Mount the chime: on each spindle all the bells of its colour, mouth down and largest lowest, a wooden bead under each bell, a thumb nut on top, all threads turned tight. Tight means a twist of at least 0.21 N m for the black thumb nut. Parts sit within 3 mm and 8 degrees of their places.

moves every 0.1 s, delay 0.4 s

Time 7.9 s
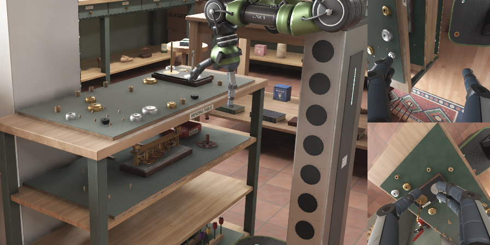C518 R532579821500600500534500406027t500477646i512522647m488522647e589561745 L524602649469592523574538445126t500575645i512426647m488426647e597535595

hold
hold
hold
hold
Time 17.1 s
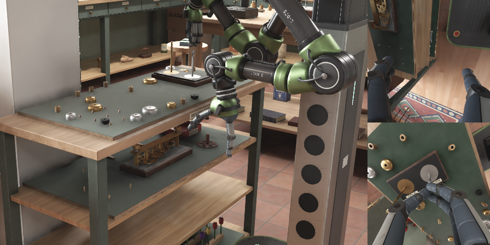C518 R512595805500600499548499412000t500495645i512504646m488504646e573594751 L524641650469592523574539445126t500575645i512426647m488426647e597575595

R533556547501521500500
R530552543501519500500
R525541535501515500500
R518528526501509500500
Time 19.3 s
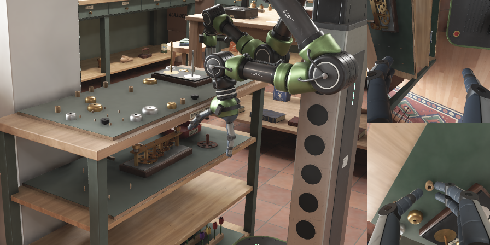C518 R530625835500600501514501401022t500480646i512519647m488519647e583597754 L524641650469592523574539445126t500575645i512426647m488426647e597575595

Rt500504500i500495500m500495500
Rt500505500
Rt500505500i500495500m500495500
Rt500505500i500494500m500494500
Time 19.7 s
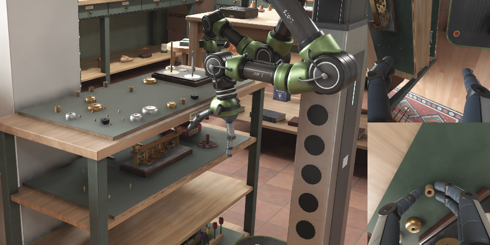C518 R530631835500600500513500401022t500480646i512519647m488519647e584597753 L524641650469592523574539445126t500575645i512426647m488426647e597575595

Rt500505500i500494500m500494500
Rt500501500i500494500m500499500
R500500499t500503499i500498499m500497499
Rt500506497i500497498m500495498
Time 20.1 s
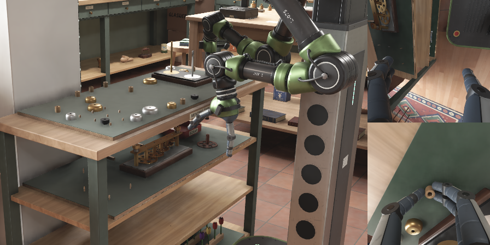C518 R530631835500600500513500401011t500485646i512514647m488514647e584597753 L524641650469592523574539445126t500575645i512426647m488426647e597575595

Rm500495498
R500498499t500505498m500496498
R501496499
R501494499t500504499
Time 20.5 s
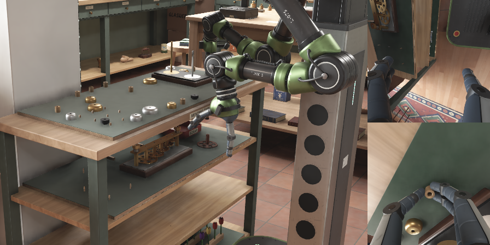C518 R530631835500600500513500401009t500486646i512511647m488513647e584597753 L524641650469592523574539445126t500575645i512426647m488426647e597575595

R500491499
R499484497
R496475493m500495498
R491462486500496500500
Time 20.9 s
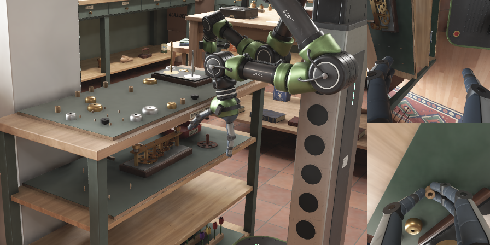C518 R530630835500600500513500401008t500487645i512511647m488513647e584597753 L524641650469592523574539445126t500575645i512426647m488426647e597575595

R486451478500492500500t500505498
R481442469500488500500
R477438462500486499500
R474439456500485499500t500506498i500496498
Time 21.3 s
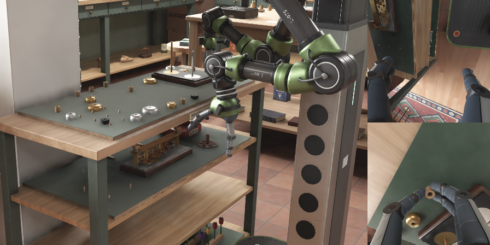C518 R529623833500600500514500401008t500486646i512511647m488513647e583597753 L524641650469592523574539445126t500575645i512426647m488426647e597575595

R471443453500485500500m500494498
R471455454500486500500
R474469457499488500500i500496499
R479486466499492500500
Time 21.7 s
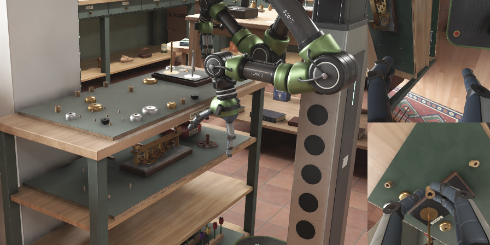C518 R522604822501600500528500404008t500487645i512511647m488513647e578595754 L524641650469592523574539445126t500575645i512426647m488426647e597575595

R485499475499495500500
R492505485
hold
hold
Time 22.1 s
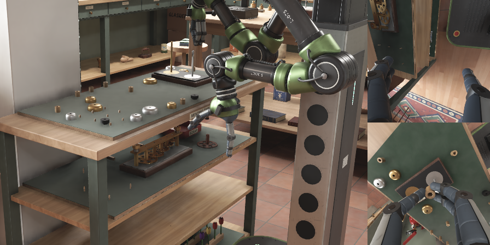C518 R513593808501600501541500409008t500487645i512511647m488513647e572594752 L524641650469592523574539445126t500575645i512426647m488426647e597575595

hold
hold
hold
hold
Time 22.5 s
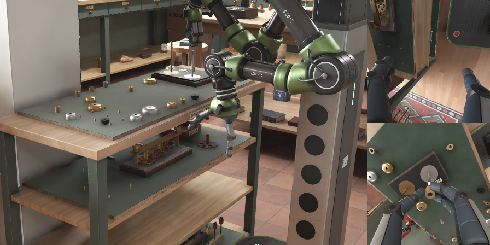C518 R511594804501600500543500410008t500487645i512511647m488513647e572594750 L524641650469592523574539445126t500575645i512426647m488426647e597575595

hold
R501500500
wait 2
R501500500
R502502500499500500500
R502504501
R501505501498500500500
R501506501
R501506500
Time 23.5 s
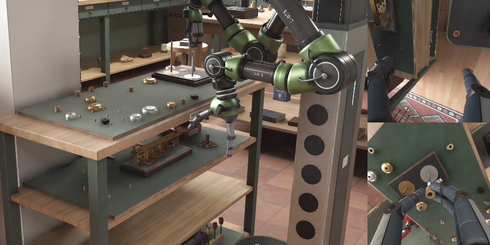C518 R511594804501600500543499410008t500487645i512511647m488513647e572594750 L524641650469592523574539445126t500575645i512426647m488426647e597575595

R501506499
R501506499
R501506499
R501506500
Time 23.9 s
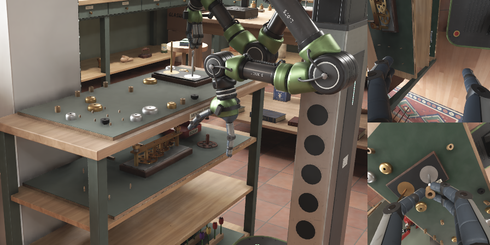C518 R512596805501600498543498410008t500487645i512511647m488513647e573594750 L524641650469592523574539445126t500575645i512426647m488426647e597575595

R501505500
hold
hold
hold
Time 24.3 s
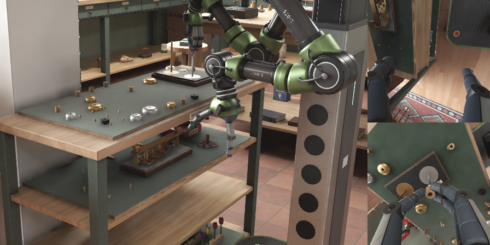C518 R512599805501600498543498410008t500487645i512511647m488513647e574595750 L524641650469592523574539445126t500575645i512426647m488426647e597575595

hold
R500507499
R500515499
R500525499
R500529499
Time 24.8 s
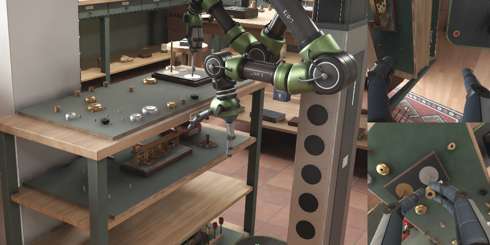C518 R512599805501600498543498410008t500487645i512511647m488513647e574595749 L524641650469592523574539445126t500575645i512426647m488426647e597575595

R501533499
R501534500
R501534500
R501533500
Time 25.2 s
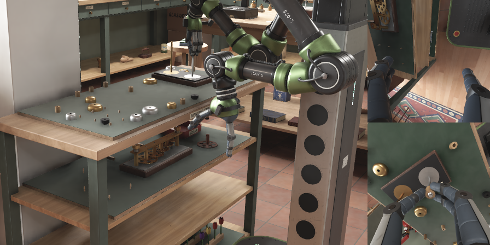C518 R511606805501600498543498410008t500487645i512511647m488513647e577597747 L524641650469592523574539445126t500575645i512426647m488426647e597575595

R501529499
R501523499t500504499i500497499m500496499
R500514499t500501500i500499500m500499500
Rt500499500i500501500m500501500
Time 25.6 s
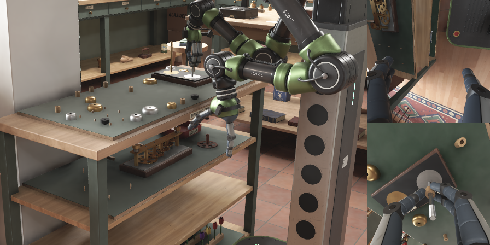C518 R511617805501600498543498410008t500487645i512511647m488513647e581598744 L524641650469592523574539445126t500575645i512426647m488426647e597575595

Rt500498500i500502500m500502500
Rt500497500i500504500m500503500
R501500500t500496500i500505500m500504500
Ri500505500
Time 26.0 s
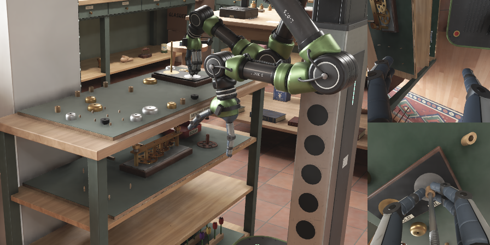C518 R511623805501600498543498410010t500486646i512512647m488514647e583599743 L524641650469592523574539445126t500575645i512426647m488426647e597575595

Ri500503500
hold
R500495499t500498500i500502500
R499488499i500501500
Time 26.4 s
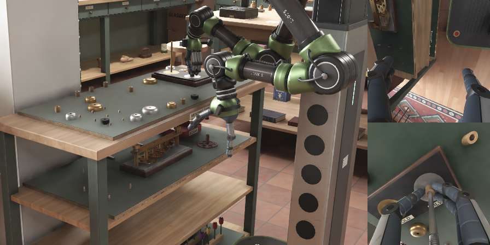C518 R511624805501600498543498410018t500482646i512517647m488518647e583599743 L524641650469592523574539445126t500575645i512426647m488426647e597575595

R493479497500502501500
R484472495500504501500
R469473494501508500500
R453479495501511500500
R440490500501514500500
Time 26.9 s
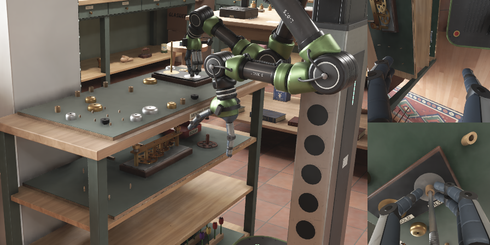C518 R511622804501600498543498410021t500480646i512519647m488518647e582599743 L524641650469592523574539445126t500575645i512426647m488426647e597575595

R432500508501516500500
R429508516501517500500
R429514521502517501500
R433517522502516501500
